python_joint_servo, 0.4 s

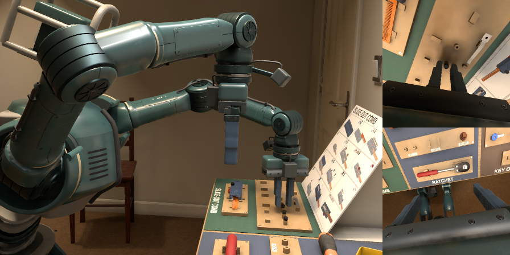R joints 144 39 -117 95 -50 98 -132, 414 -202 251, 0 0 -100, 0 -100 0, 110. L joints 108 24 -113 72 110 -80 -34, 561 149 37, 1 1 -100, 98 22 1, 18. Torso joints 256. Base. Camera 403 -1007 432, -7 98 -18, 100 8 2
right.servo_j([2.506, 0.687, -2.039, 1.652, -0.875, 1.708, -2.300])
right.gripper.move(0.110)
left.servo_j([1.876, 0.411, -1.979, 1.253, 1.920, -1.403, -0.596])
left.gripper.move(0.018)
torso.move(0.256)
base.move(0.000, 0.000, 0.000)

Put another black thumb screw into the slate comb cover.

left.servo_j([1.871, 0.411, -1.980, 1.253, 1.916, -1.398, -0.596])
